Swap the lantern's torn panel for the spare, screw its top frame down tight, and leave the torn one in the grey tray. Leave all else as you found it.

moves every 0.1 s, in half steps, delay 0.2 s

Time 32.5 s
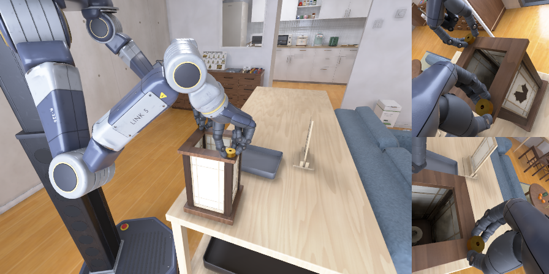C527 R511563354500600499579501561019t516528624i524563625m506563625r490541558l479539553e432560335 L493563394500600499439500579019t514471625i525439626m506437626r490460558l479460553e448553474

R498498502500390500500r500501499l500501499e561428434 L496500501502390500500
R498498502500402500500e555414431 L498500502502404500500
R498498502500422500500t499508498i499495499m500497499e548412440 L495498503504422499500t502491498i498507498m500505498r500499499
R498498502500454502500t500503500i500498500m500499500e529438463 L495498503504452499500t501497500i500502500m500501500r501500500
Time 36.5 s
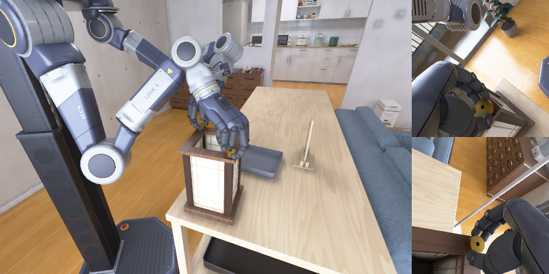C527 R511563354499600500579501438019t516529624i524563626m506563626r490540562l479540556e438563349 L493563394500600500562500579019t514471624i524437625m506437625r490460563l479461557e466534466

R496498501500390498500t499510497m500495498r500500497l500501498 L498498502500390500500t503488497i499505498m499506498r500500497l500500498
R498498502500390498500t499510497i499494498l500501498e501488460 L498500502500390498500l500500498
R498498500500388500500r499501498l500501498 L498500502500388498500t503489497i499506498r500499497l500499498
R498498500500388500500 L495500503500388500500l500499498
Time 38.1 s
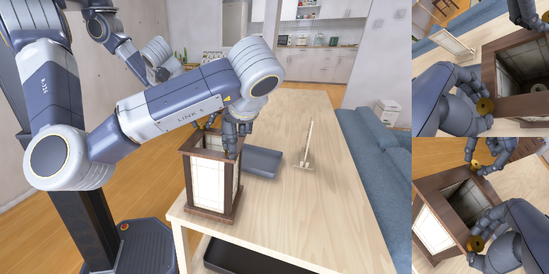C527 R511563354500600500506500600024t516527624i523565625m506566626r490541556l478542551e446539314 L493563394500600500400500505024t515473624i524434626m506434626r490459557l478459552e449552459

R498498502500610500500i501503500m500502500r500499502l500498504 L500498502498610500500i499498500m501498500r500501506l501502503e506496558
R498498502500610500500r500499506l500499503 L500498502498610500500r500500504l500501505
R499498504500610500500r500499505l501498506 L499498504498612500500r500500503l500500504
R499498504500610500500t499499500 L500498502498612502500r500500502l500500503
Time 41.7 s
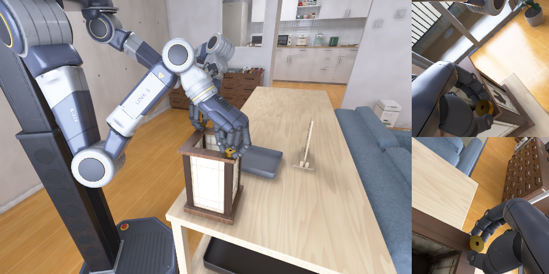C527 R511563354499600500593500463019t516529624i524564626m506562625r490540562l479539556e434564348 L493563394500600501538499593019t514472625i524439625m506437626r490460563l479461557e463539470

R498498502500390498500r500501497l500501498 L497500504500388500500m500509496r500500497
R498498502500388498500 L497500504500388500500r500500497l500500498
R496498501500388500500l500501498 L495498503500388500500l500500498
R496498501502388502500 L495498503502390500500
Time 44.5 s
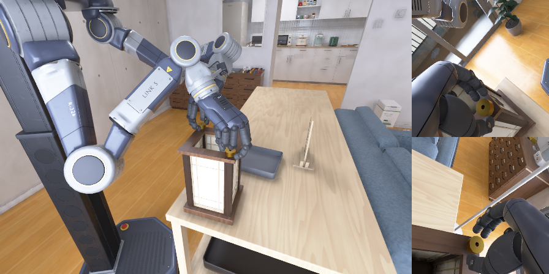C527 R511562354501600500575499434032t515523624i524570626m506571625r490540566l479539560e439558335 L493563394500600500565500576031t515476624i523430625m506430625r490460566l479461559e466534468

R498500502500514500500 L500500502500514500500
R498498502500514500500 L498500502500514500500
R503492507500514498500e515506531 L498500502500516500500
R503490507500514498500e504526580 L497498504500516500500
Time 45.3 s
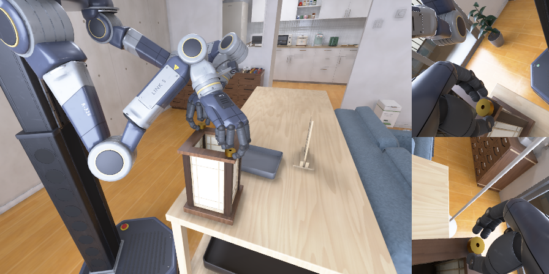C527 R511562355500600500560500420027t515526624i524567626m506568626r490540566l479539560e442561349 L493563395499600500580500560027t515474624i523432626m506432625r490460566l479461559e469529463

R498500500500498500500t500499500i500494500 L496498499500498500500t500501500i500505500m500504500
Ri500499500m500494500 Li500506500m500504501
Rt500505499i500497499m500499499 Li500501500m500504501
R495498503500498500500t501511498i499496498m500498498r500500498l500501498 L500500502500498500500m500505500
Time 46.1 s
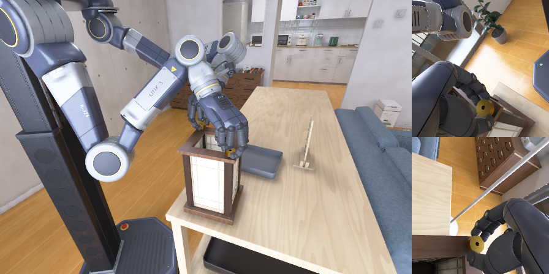C527 R511563354500600500573500432020t516528624i524562626m507562625r490540563l479539557e438563349 L493563394500600501568500573020t514474624i524439626m506438626r490460566l479461559e467533466

R498500502500394500500t500511497m499495498l501501498 L499498504500392500500r500500497l501499497
R496498501500390498500r500500497l500500498 L499498504498390500500r500500497
R496498501500388498500l500500498 L497500504500390500500i498507498m500508497r500500497l501499498
R498498502500388498500r499501497l500500498 L497500504500388500500r500500497l500500498
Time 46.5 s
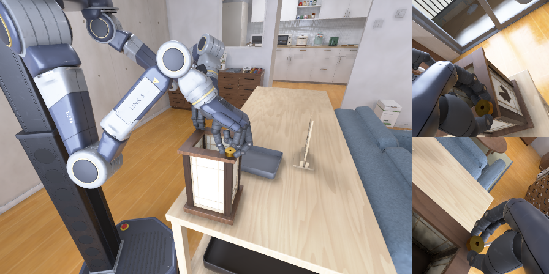C527 R511563354499600500599501490019t516528624i524562626m506562625r491540561l479540555e432565348 L493563394500600501509499600018t514472624i525440626m506437626r490460562l479460556e460542475

R498498502500388500500 L497498504500388500500
R496498501500388500500 L497500504502390500500r500499497l500500498
R498498502500388500500r500501498l500501499 L497500504502390500500
R498498502502388500500e556438427 L495500503502388498500t503490498i498508497m499509496l500499498
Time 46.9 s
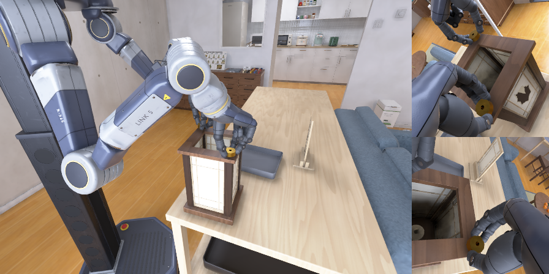C527 R511562354500600499574501567019t516528624i524562626m506562625r490541558l479540553e435561340 L493563394499600499432500574018t514472624i524439626m507437626r490460559l479460554e450552476

R498498502502396500500e551420412 L495500503502394498500r499499498
R496498499500410500500m500497498r500502499l500501499e545412419 L495500503502408500500
R496498499500434500500t500507499i499496499m500498499r500501500e537424444 L493498503502434500500t501494499i499504499m500504499r500499500
R496498499500468502500t500501500i500499500m500499500r500499500l500500501e520454469 L493498503504466501500t500499499i501500500m501500500r501500501l500500501
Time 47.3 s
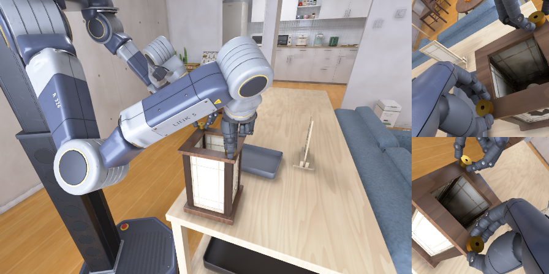C527 R511562355501600500503500600019t516528624i524562626m506562625r490542556l478541552e446549325 L494562394500600499400500503018t515472624i524440626m506438625r490458557l478459552e450552463

R498498500500506502500t500498500i500501500m500501500l500499501e496482479 L493500503504504501500t500501500i500498500m500498500
R498498502500546500500t500497500i500502500m500502500r500499500e466512486 L493500503502546500500t500502500i500497500m500497500
R496498501498578500500t500496500i500503500m500503500 L495500503502578500500t500503500i499497500m500496500
R496500501498598500500t500496500i500507500m500506500r500500502l501500501 L496500501502598500500t500506500i500492500m500493500r500501502l500501501e493512570
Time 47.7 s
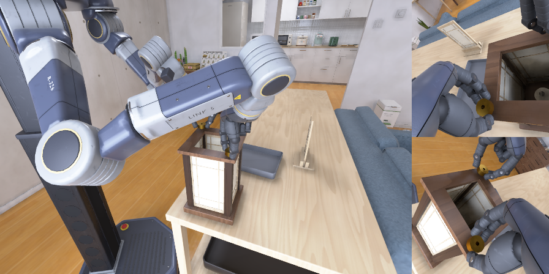C527 R511562354500600500490500599023t516527624i524564626m506564626r490541556l478541552e450538316 L493562394500600500401500489022t515473624i525437626m507436626r491458557l478459552e451550457

R498498502500608500500t500499500i500506499m500506499l501499504 L496498501500608500500t500503500i499492499m500495499r500502503l501502503
R500498502500610498500i500503499r500499506l501499503 L498498502498610500500t500501500i500495499r499501506l500501502
R500498502500610498500m500501500r500499504 L500498502498610502500t500499500i500499499l500500502
R497498504500610500500l501499503 L500498502500612502500i500501500l500500502
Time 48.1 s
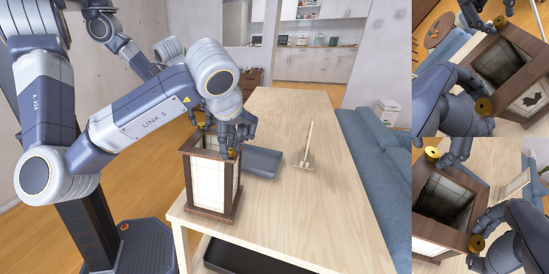C527 R511562354500600500560501580032t515523624i524570625m506570625r490541558l478540554e435549318 L493563394500600501419500559034t515478624i524429626m507430625r491460560l479461554e449553471

R497498504500610500500r500500502 L500498502498612500500t500499500i500501500m500501500r500500502
R498500502500610500500 L500498502498610500500i500501500r500500502l500500502
R498500502498610500500r500500502l500500502 L500498502498610502500r500500502
R498500502498610502500i499500500r500500502 L500498502500612502500l501500502
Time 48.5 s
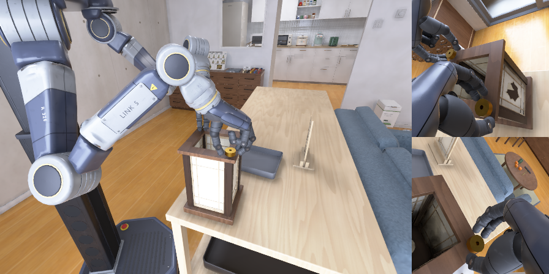C527 R511562354500600501599500510032t516524624i524570625m506571625r490540563l479539557e428558329 L493563394501600501489499599032t515477624i524429625m507430625r490460564l478461557e454548477

R497498504498594500500r500500502 L498498502498594500500l501500502
R498498502498558500500r500500502l500500501 L498496500498556500500
R498498502498528502500 L498498502500528500500
R495498503500518502500 L496498501500520500500
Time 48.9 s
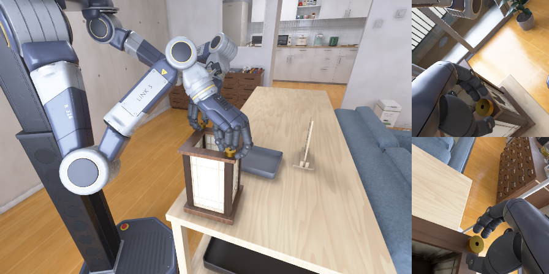C527 R511562354501600500581499441032t516524624i523570625m506570625r490540565l479539559e436560336 L493563394500600500558500581032t515477624i524430625m507430625r490460566l479461559e465536471

R497498504500518500500 L496498501500518500500
R497500504500516500500 L498498502500516500500
R498500502500516502500 L500500502500516500500
R502496502500516500500 L497500504500518500500
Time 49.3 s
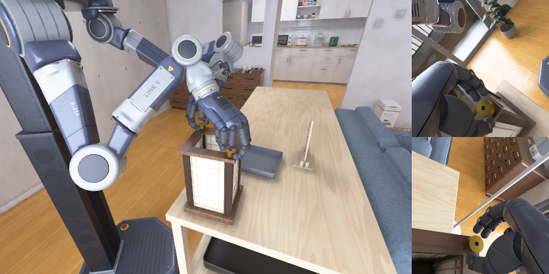C527 R511562354501600500571500430032t516524624i523570625m506570625r490540566l479539560e440559338 L493562394500600500570500571032t515477624i524430625m507430625r490460566l479461559e467532467

R503492507500516498500e510514555 L496500501500518500500
R497498504500516500500e497528585 L496498501500514500500
R490506500 L497498504
R494504499498502502500
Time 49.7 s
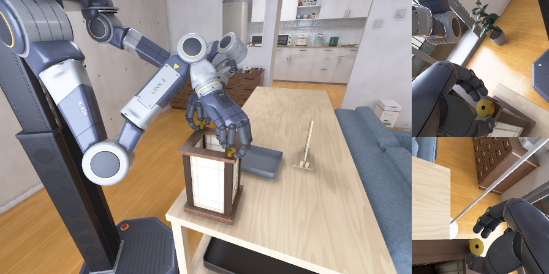C527 R512561355501600501562500421032t516524624i523570625m506570625r490540566l479539560e443559343 L493563394500600500579500562032t515477624i524430625m507430625r490460566l479461559e469530464

hold
hold
R498498502
hold
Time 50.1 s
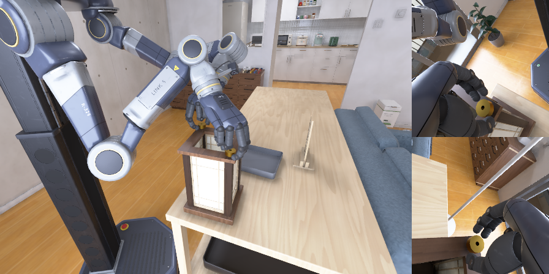C527 R511562354500600500560500420032t516524624i523570625m506570625r490540566l479539560e442562349 L493562394500600500580500560032t515477624i524430625m507430625r490460566l479461559e469529463

R497496506
hold
hold
hold
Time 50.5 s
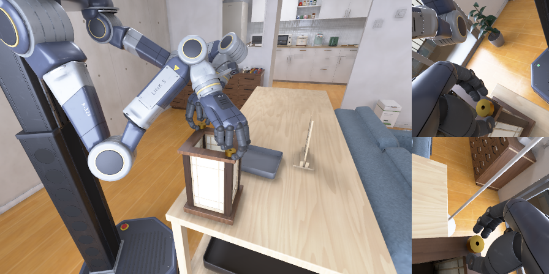C527 R511562355500600500560500420032t516524624i523570625m506570625r490540566l479539560e442562349 L493562394500600500580500560032t515477624i524430625m507430625r490460566l479461559e469529463

Rt499504500i500496500m500495500 Lt500495500i500504500m500504500
hold
R496498501500498500500t500504500i500496500m500495500 Li500504500m500505500
Rt500504500i500496500m500495500 L498498502500498500500t500501500i500504500m500505500
Rt500504500i500496500m500495500 Li500504500m500505500
R498500502500498500500t500499500i500498500m500500499 Li500504500m500505500
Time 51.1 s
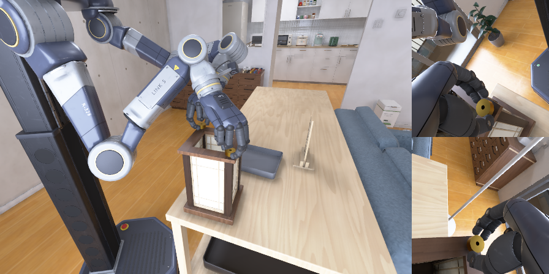C527 R511562355500600500560500420024t515527624i523566625m506566625r490540566l479539560e442562349 L493562394500600500580500561025t515474624i524434625m507434625r490460566l479461559e469529463

Rt500503499m500498499r500500499 Li500505500m499500500
R498500502500494500500t501508498i500498499m500496498r500500497l500501498 L497500504500494498500i500505500m500499500
R498498502500468500500t501510497i500497498m500495498l501500497 L499500504500466498500t500496499i499501499m500502499e493518529
R497498504500436500500t500508498i500498499m500496499r500500497l501501497 L499500504500436500500t500492499i499502499m500505499r500500498l500500499
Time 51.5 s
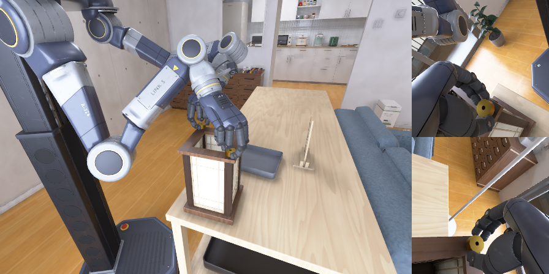C527 R511562354500600500561500421022t515528624i524565626m506565625r490540566l479539560e442562349 L493562394500600500579500561022t515475624i524438625m506438626r490460566l479461559e469529463

R497498504500412500500i499497500r500500497l501501497 L497500504500412500500t501490498i499503498m500506498r500500497l500500497
R498498502500396498500m500496499 L498500502500396500500t501490498i499505499m499507498l501500497
R498498502500390498500t499509498i499496499m500495498r500500497l500500498 L498500502500390500500t502490497m499507497r500500497
R498498502500390498500t499510498i500496499m500494498r500500497l500500498 L497498504500388500500r500500497l501499498
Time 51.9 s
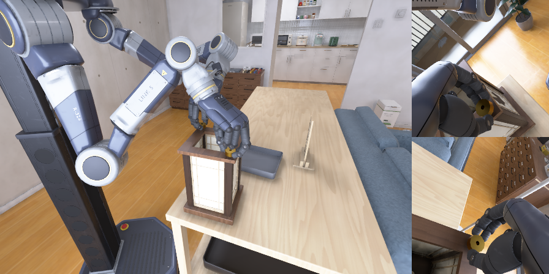C527 R511562355499600500588501453020t516530624i524564625m506564625r491540562l479540556e434564348 L493563394500600501547499588020t514473624i524438625m506438626r490460564l479461558e464537472

R498500502500388500500i500495499l500500498 L497500504500388500500i499505498m500507497l500500498
R498498502500388500500r499501497l500501498 L498500502500390500500t501491498r500500497l500500498
R498498502500388500500t499511497l500501498 L497500504500390500500l500500498
R497498504500390500500 L495500503500390500500r500499497l500499498e491510460
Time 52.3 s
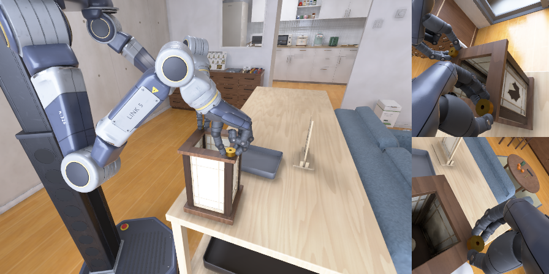C527 R511562354500600500594500534019t516529624i524564625m506564625r491540559l479540553e432563343 L493563394500600500466500594019t515472624i524438625m506438625r490460561l479460555e453549478

R497498504500388500500e554444437 L495500503502388500500
R497498504500390500500r500502499l500501499e554426418 L495498503502390500500
R495498503502404500500e548416417 L495498503502402500500r500499498l500499498
R495498503502422500500t500508498i499498499m500496499r500501500e541416434 L495498503502422500500t501493499i499504499m500506498r500499499l500499499
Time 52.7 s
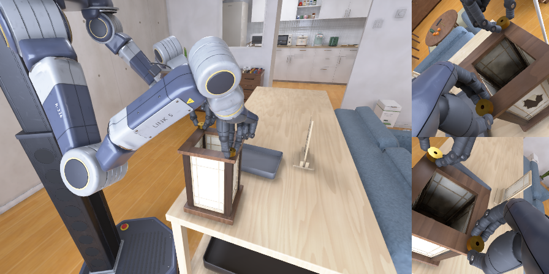C527 R511562354500600499538501592019t515529624i524563625m506563625r490541557l478541552e442554330 L493562394500600499408500538019t515472624i524438625m506438625r490459558l479459553e450552470

R495498503500454500500t500503500i500499500m500499500r500499500l500499500e526442460 L493498503502454500500t500497500i500501500m500502500r499500500l501500500
R495498503500490500500t500499500i500501500m500501500l500499501e504474478 L493500503502488500500t500501500i500499500m500499500r500501501l500501501
R495498503500532500500t500498500i500502500m500502500r500499500e474502485 L495500503502530500500t500502500i500498500m500498500
R496500501500566500500t500497500i500503500m500503500 L495500503502566500500t500503500i500497500m500497500
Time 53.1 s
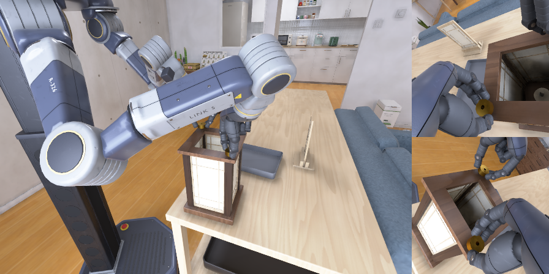C527 R511562354500600500482500598020t516529624i524564625m506564626r490542556l478542551e450538316 L494562394500600499402500482020t515473624i524438625m506437626r490459557l478459552e452549458

R498500502500590500500t500496500i500505500m500504500 L496500501500590500500t500504500i500496500m500496500
R498498502500604498500i500505500m500505499r500498503l500500502 L496500501500604500500t500501500
R498498502500610498500m500503500r500499506l501499503 L498498502500610500500e498502565
R497498504500610500500m500501500 L500498502498612500500i500498500m500497500r500500502l501500502
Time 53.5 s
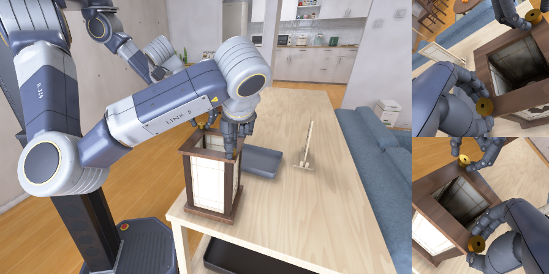C527 R511562354499600500524501597027t515526625i524567625m506567626r490541556l478541552e441544315 L493563394500600500403500524027t515476624i524434625m506434626r490460558l478460552e451552466

R499498504500610500500r500500503l501498504 L500498502498612500500r500500504l501502503
R500498502500610500500r500500502l501498503 L500498502498610500500t500501500i500498500r500501504l501501505
R498498502500610500500r500500502l501499503 L500498502498610502500r500502503
R498498502498610500500r500500502 L500498502498612502500m500500499r500500502l500500503
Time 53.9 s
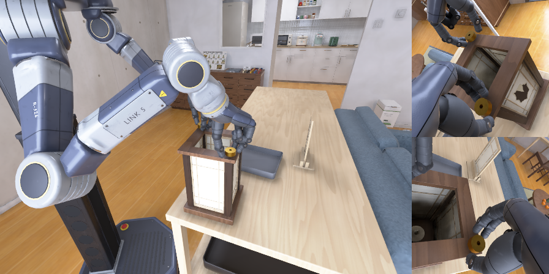C527 R511562355500600500588500548032t515524625i524570625m506570626r490540562l479540555e429555324 L493563394500600501452499588030t515476624i524431625m506430626r490460560l479460554e452550478

R498500502498612500500r500500502 L500496502500612502500r500500502
R498500502498604500500r500500502l500500501 L498496500500604502500l500500502
R497500504498570500500 L498496500498570500500r500500502
R497498504498534502500l500500501e535488500 L498498502498534500500
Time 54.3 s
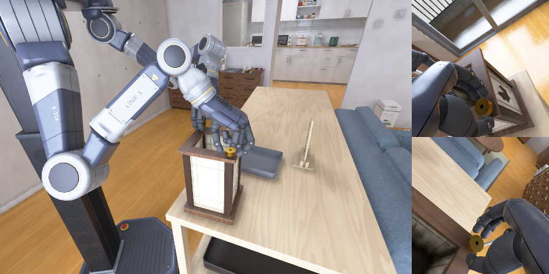C527 R511562354500600501594500467032t515524625i524570625m506570626r490540565l479538558e432560334 L493563395500600501533499594031t515476624i524430625m506430625r490461563l479461558e463539475

R496498501500516502500l500501501 L495498503500516500500
R495498503500512502500 L496498501500512500500r500499501
R497500504500512502500 L498498502500512500500
R500500502500514500500 L498500502500514500500
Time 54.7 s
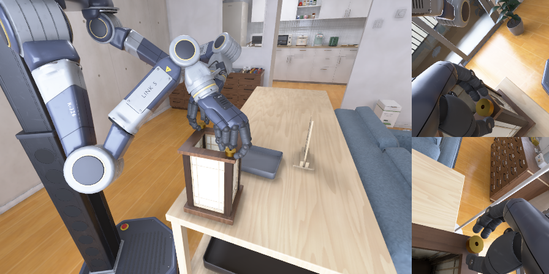C527 R511562354501600500577499436032t515524625i524570625m506570626r490540566l479539559e439558336 L493562394500600500564500577031t515477624i524430625m506430625r491461565l479461559e467533469

R500500502500514500500 L498500502500514500500
R498498502498512500500 L498498502500512500500
R496498501498512500500 L498498502500512500500
R503492507500512498500e514504525 L498498502500514500500
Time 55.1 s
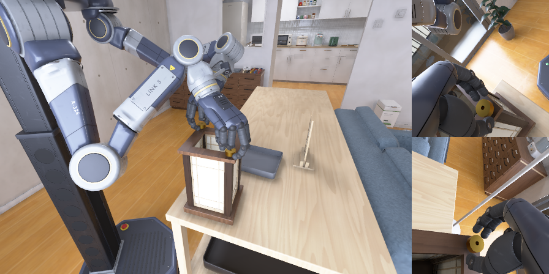C527 R511562355500600500570500428032t515524625i524570625m506570626r490540566l479539560e442558337 L493562394500600500571500570031t515477624i524430625m506430625r491460566l479461560e468531467

R508488510503512496500e507522572 L498500502500514498500
R498500502500512500500t500505500i500496500m500495500e490534598 L497498504500512498500t500496500i500504500m500503500
R488510498497508504500t500506500i500495500e486524567 L497498506500506500500t500495500i500505500m500504500
R490506498i500495500m500494500e492508523 Li500505500m500504500
